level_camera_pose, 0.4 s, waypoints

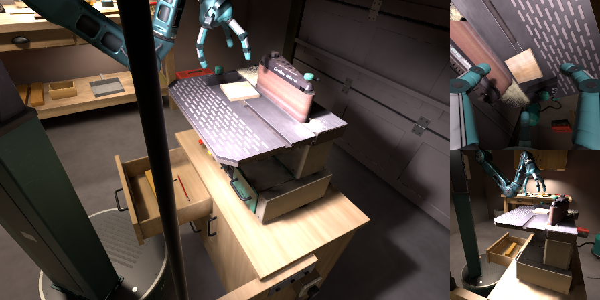R 17 260 758, 30 95 8, -76 19 62, 131, tips 0 -74 152, 64 37 152, -64 37 153. Camera 1344, 2 64 77, 100 -4 0
R504565439530595508424519562131t500500500i500500500m500500500

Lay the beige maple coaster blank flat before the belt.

done
